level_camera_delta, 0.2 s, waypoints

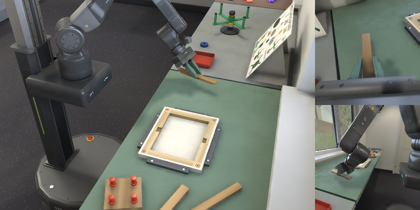R 172 791 1259, 61 67 -42, -58 1 -81, 24. Base. Camera 856, 0 61 79, 100 1 0

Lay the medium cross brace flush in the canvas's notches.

R486489453504497507476 B500500500
